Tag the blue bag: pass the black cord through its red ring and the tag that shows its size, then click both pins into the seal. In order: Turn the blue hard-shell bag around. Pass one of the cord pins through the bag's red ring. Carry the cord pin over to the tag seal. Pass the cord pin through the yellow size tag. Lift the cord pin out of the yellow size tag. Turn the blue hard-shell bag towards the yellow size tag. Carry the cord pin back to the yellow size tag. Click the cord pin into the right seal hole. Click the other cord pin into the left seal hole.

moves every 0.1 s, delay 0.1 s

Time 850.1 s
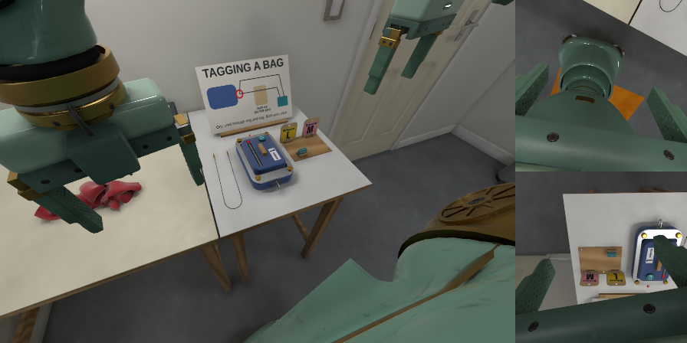C548 R568542343500600500417500445110e615494289 L473552283500600500584500555110e413494242 E467548

hold
B500499500
B499495500
B499490499
R502500500 L502499500 B498485498
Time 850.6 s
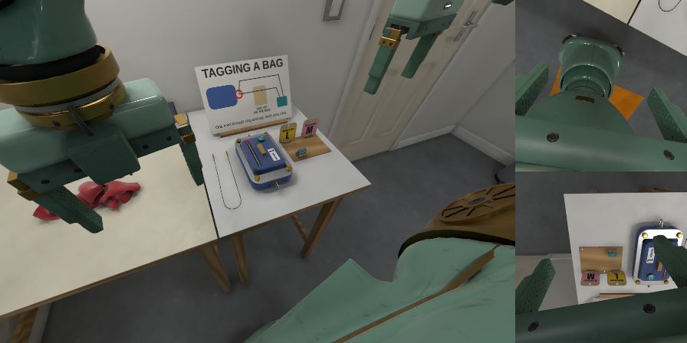C548 R568542343500600500417500445110e615494289 L473552283500600500584500555110e412494242 E467548

B497481498
B497477498
B497472497
B496468497
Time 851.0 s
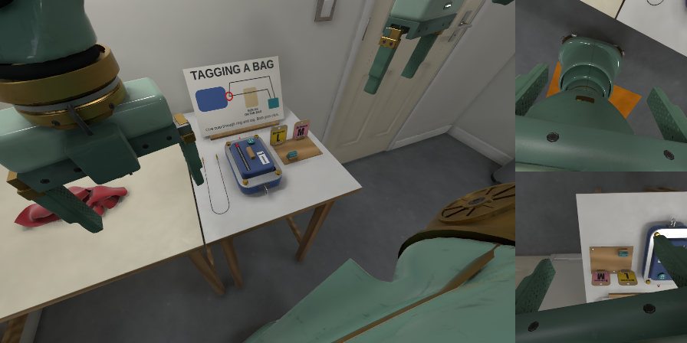C548 R568542343500600500417500445110e613494289 L473552283500600500584500555110e411494242 E467548

B496464497
B495461496
B494458496
B494455496
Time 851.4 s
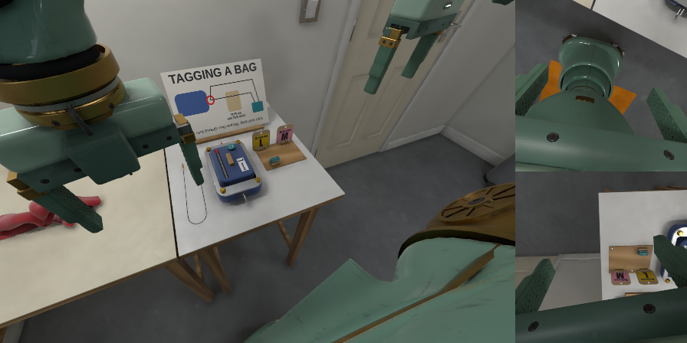C548 R568542343500600500417500445110e613494288 L473552283500600500584500555110e411494241 E467548

B494454495
B494453495
B494451496
B494450496
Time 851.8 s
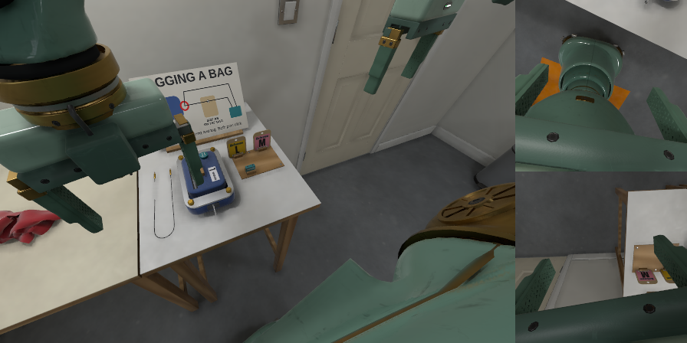C548 R568542343500600500417500445110e612494288 L473552283500600500584500555110e410494241 E467548

B494450495
B494451495
B494452495
B494453495
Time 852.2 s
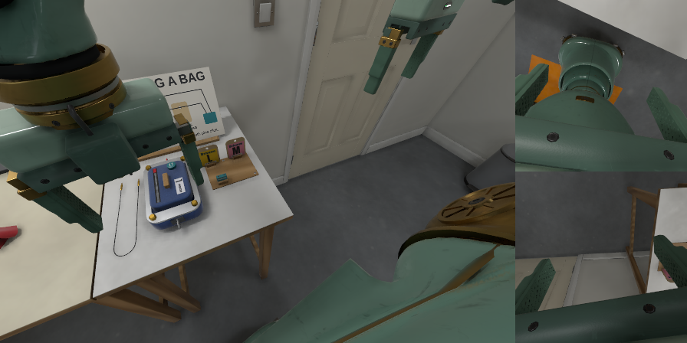C548 R568542343500600500417500445110e612494288 L473552283500600500584500555110e410494241 E467548

B494455496
B494457496
B495460496
B496463496
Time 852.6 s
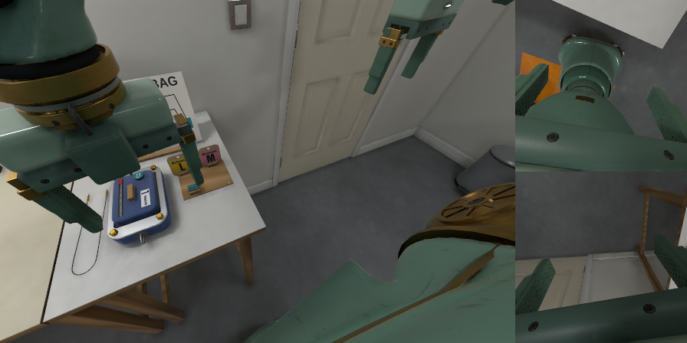C548 R568542343500600500417500445110e612494288 L473552283500600500584500555110e410494241 E467548

B496466497
B496470497
B497475497
B497479498
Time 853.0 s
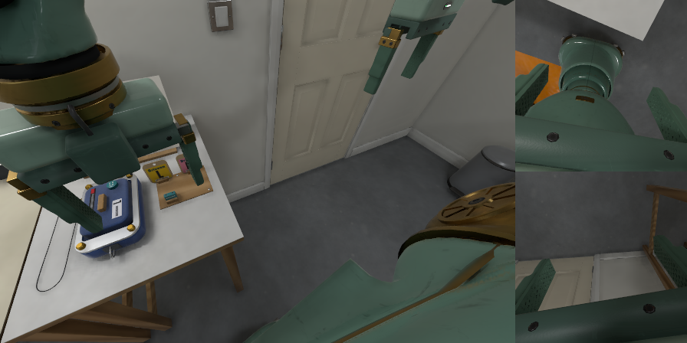C548 R568542343499600500417499445110e613494289 L473552283500600500584500555110e411494241 E467548

B498484499
B499488499
B499493499
hold
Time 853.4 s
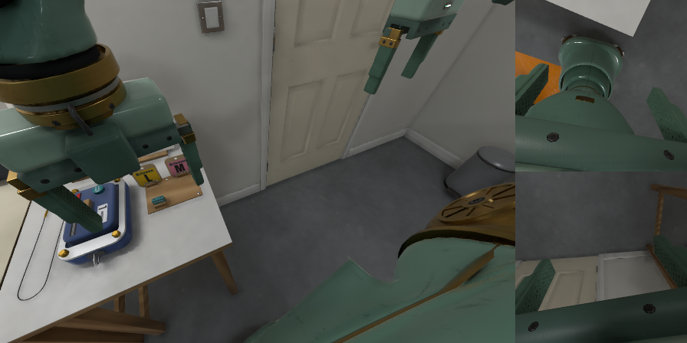C548 R568542343499600500417500445110e614494289 L473552283500600500584500555110e412494242 E467548

hold
L499500499
hold
hold
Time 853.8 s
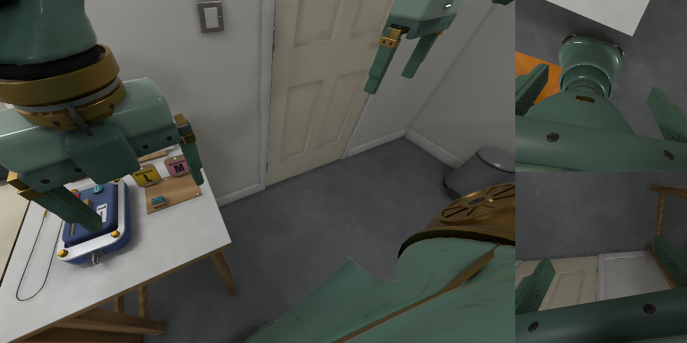C548 R568542343500600500417500445110e615494289 L473552283500600500584500555110e413494242 E467548

hold
hold
R500501500 L500501500
R499508502e498506503 L500507500e503498497
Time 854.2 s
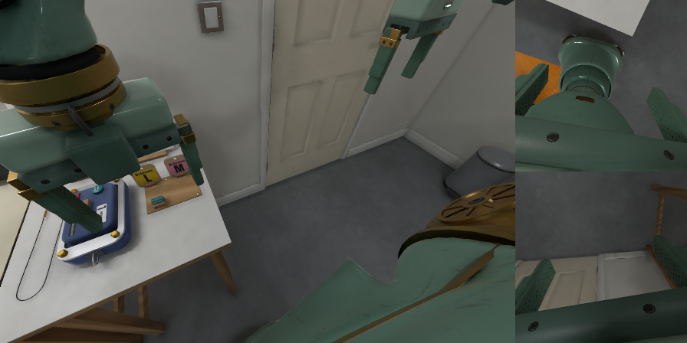C548 R568542343500600500417500445110e615494289 L473552283500600500584500555110e413494242 E467548

R497519504498500499500e495515507 L499516501e504500496
R496527506497500498500e493521511 L499522501e503507498
R495531508497500498500e493522512 L500524501499500499500e502511500
R495530507498500498500e493521512 L500522499e501511501
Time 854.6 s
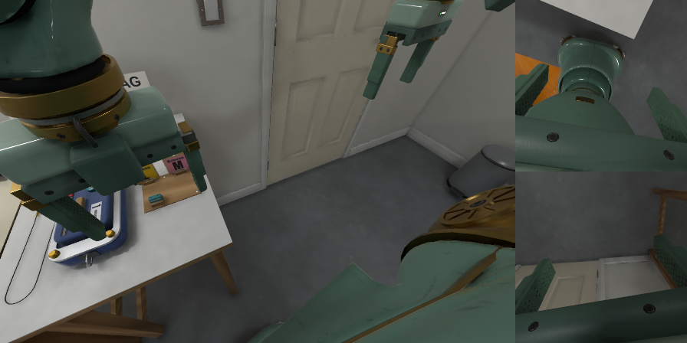C548 R568544342502600497417500445110e615493290 L474554281500600499584500554110e416488239 E467548

R496524505498500499500e494519509 L501516498501500500500e501510500
R498513502e495514504 L501508498e502506498
L501501498e503500497
hold
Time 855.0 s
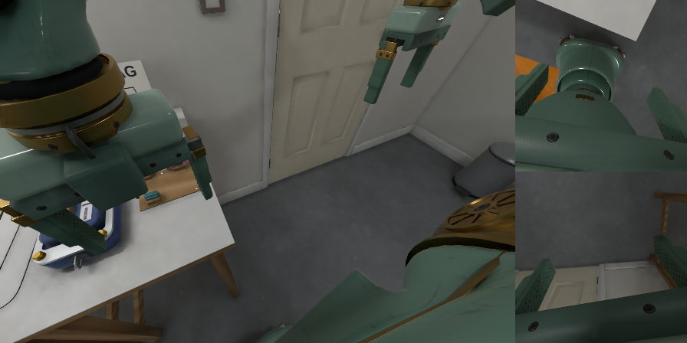C548 R569545341503600494417499445110e614493290 L477552277500600500584500555110e418484235 E467548

hold
hold
hold
R500500500
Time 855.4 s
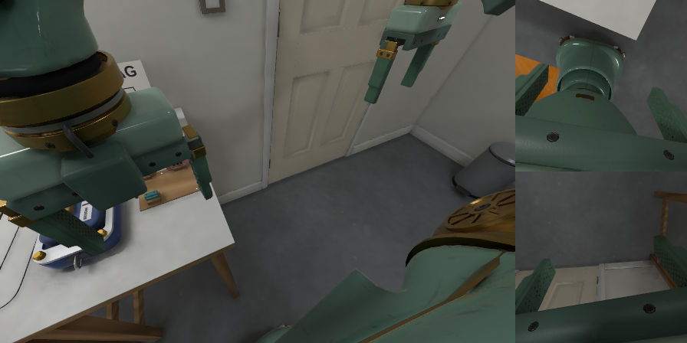C548 R569546341503600494417499445110e614493290 L477552277500600499584500555110e419484235 E467548

R499501501501499500500
R497504503502498502500
R495507505502497503500e503505502
R493509507503496504500e503505502
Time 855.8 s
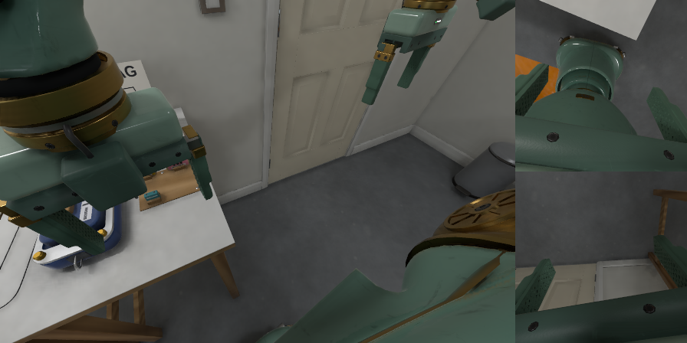C548 R568547342501600496418499443110e615495291 L477552277500600500584500555110e419484235 E467548

R489510509505494506500e505509503
R486512511507492508500e507512504
R484514513509491509500e507515505
R480515515510489510500e508518507
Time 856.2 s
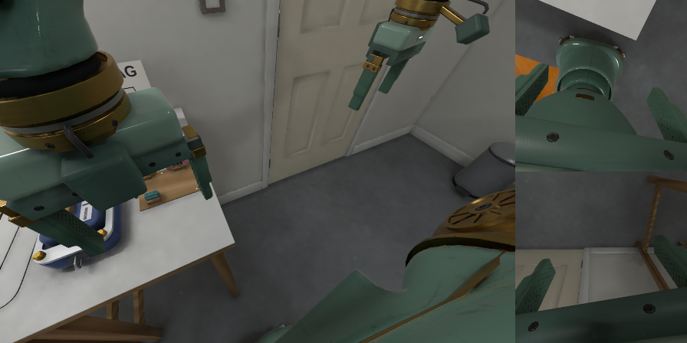C548 R562552347491600504424496435110e616498293 L477552277500600500584500555110e419484235 E467548

R475515517512487511500e507520509
R470513519515485512500e507522509
R466511519517483513500e507524509
R460507518520481514500e506526510
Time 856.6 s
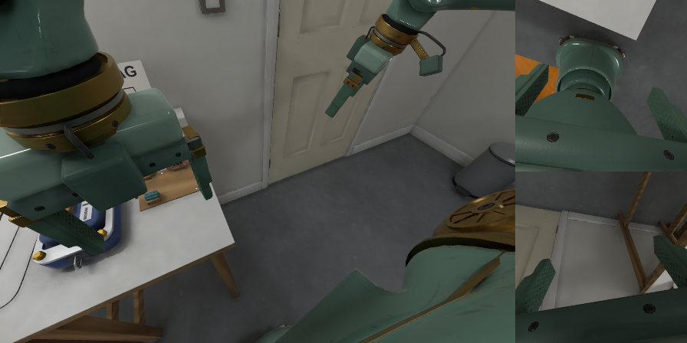C548 R551559355472594519441499420110e619506296 L477552277500600500584500555110e419484235 E467548

R454502516523479515500e505528511
R450496513526477517500e504530511
R447488509529477518500e503532511
R447478507533478519500e501532511
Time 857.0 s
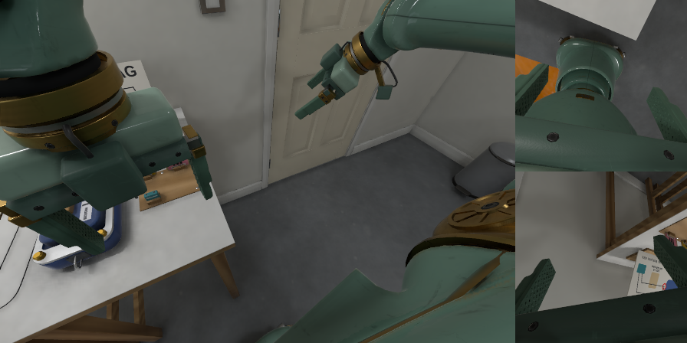C548 R530559362443574536468520407110e621519302 L477552277500600500584500555110e419484235 E467548

R451468507536480520500e497532512
R459461508537484519500e496527511
R468458508537487517500e495524511
R475461505537489514500
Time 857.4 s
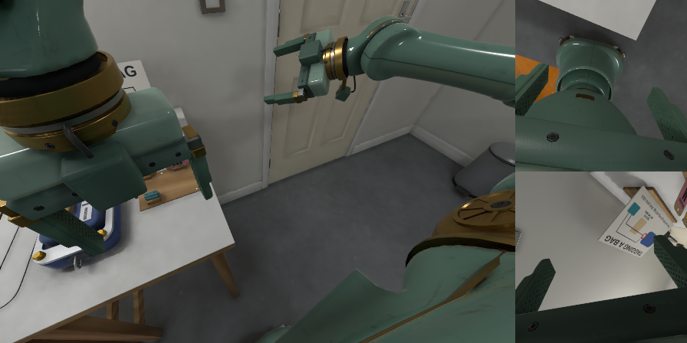C548 R510545365416532545482561423110e620533307 L477552277500600500584500555110e419484235 E467548

R480467502538491511500
R482474499539491507500e491520511
R482482494539492504500e488519513
R480488489539492502500e486517513
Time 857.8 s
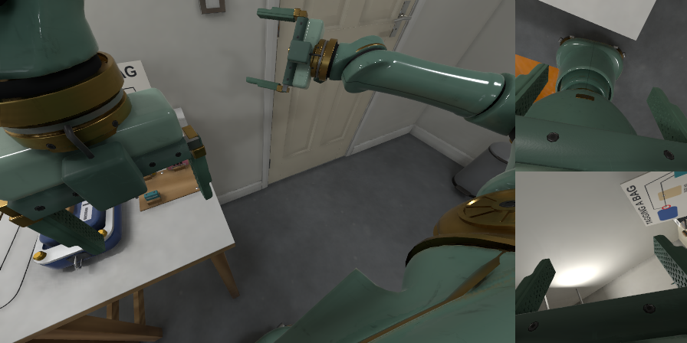C548 R501532366408495538480592466110e617543312 L477552277500600500584500555110e418485235 E467548

R478495483539491499500e486515513
R476500477539490498500
R475506471538489498500
R475511467538488497500
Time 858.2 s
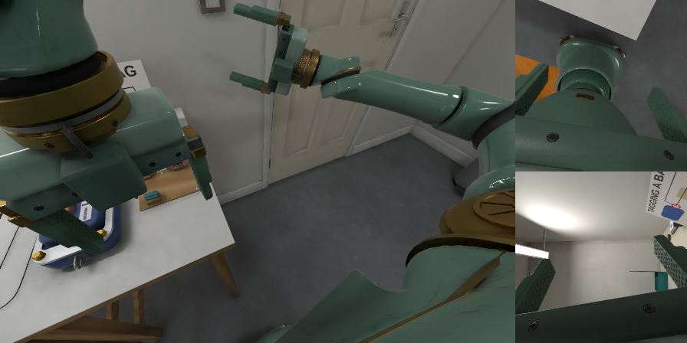C548 R491530357404479516482596521110e610550317 L477552277500600500584500555110e419484235 E467548

R476517465537487496500
R478522464535486495500
R480527465534486495500
R482530467532486495500
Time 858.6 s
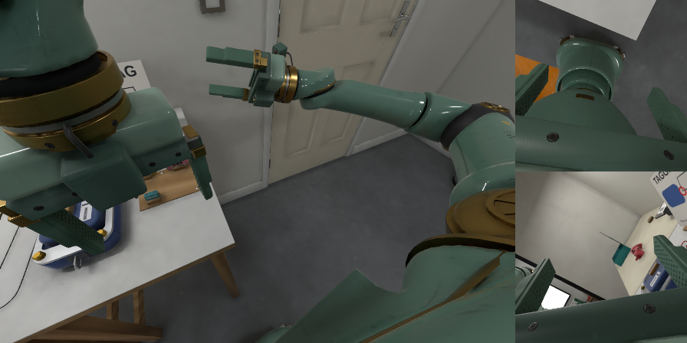C548 R481539341403484484478572566110e602554323 L477552277500600500584500555110e419484235 E467548

R485532469530485494500
R488533472529485494500
R491534477527486494500
R493533480524487494500
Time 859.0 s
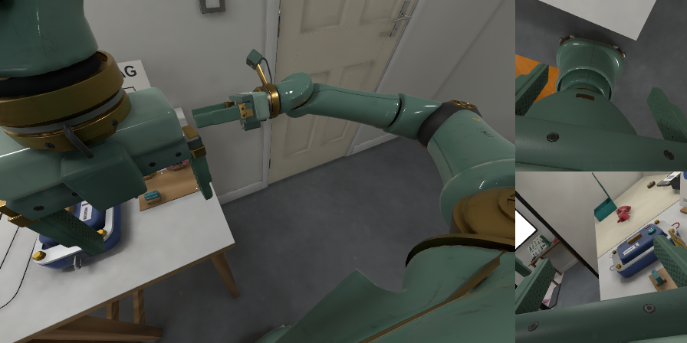C548 R475554329408504460464538585110e594555328 L477552277500600500584500555110e419484235 E467548

R496531484522488494500
R498529487520489494500
R499526490517490494500
R500522494514492495500
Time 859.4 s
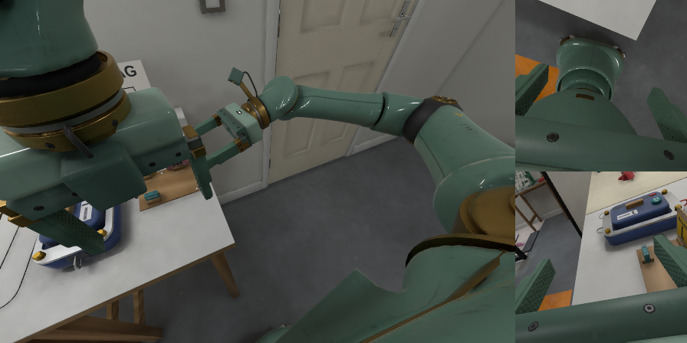C548 R473568322418527449451513586110e588555331 L477552277500600500584500555110e419484235 E467548

R500518495512493496500
R501514497510494497500
R501510498507496497500
R501506498504498498500
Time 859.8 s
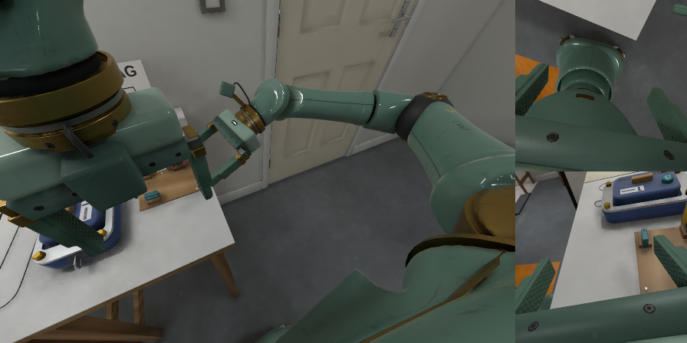C548 R473575321425540447443501582110e584554332 L477552277500600500584500555110e419484235 E467548

R500502499502499499500
hold
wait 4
R501499499
hold
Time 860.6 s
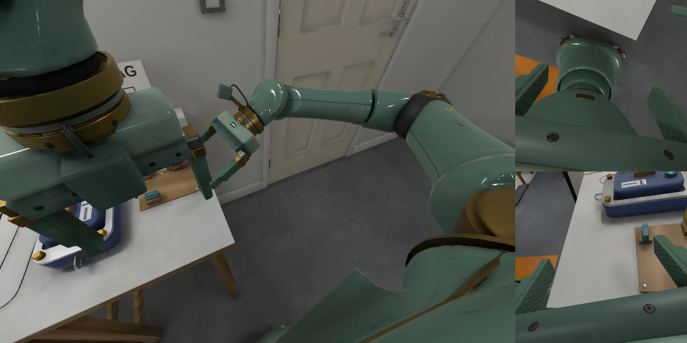C548 R473577320427542447442500581110e583554333 L477552277500600500584500555110e419484235 E467548

hold
L499500500500500500495
L490502503
L480505507500501501489
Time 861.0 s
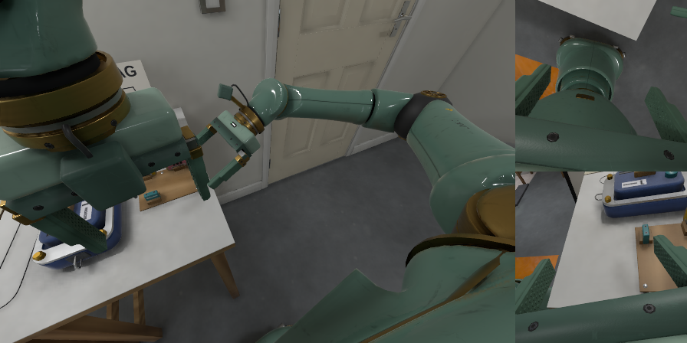C548 R474576320426542447442500581110e583553333 L476552277500600499584500555105e418484235 E467548

L470508511500502501500
L462510514500502500490
L458512516500502500500
L456512516500502500489
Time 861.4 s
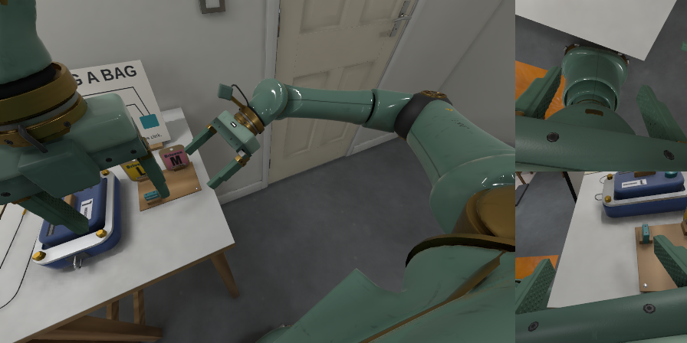C548 R474576320426542447442500581110e584553333 L462556283500600499585500552084e411490234 E467548

L456511516500503501500
L456511516501503501489
L456512516501502501500
L456512516500502501490
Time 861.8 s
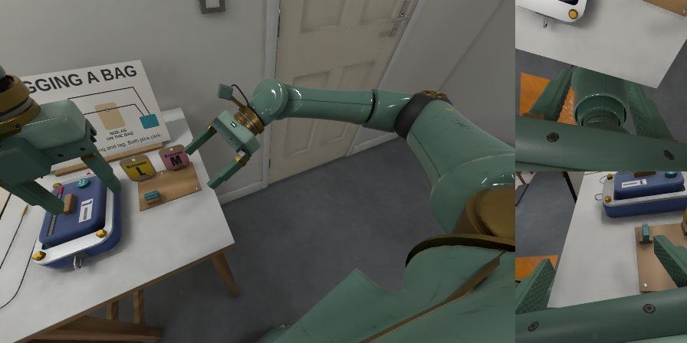C548 R474576320426542447442500581110e584553333 L442561291500600500587500549062e401499231 E467548

L457513517500502501500
L457514516501502501494
L458517516501502501500
L460520515500502501496
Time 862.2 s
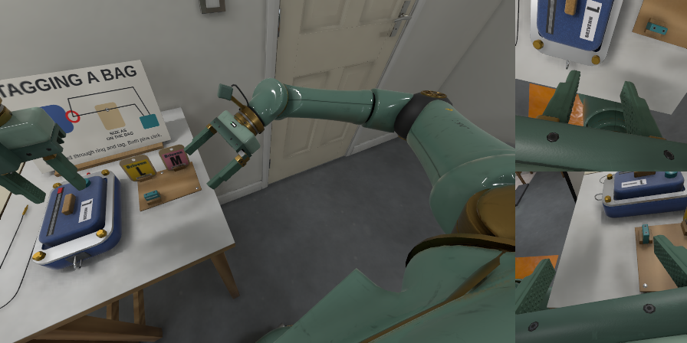C548 R474576320426542447442500581110e584553333 L423568298500600500589500546046e395508231 E467548

L463522514500502501500
L466523513
L474519510501501500500
L482513507
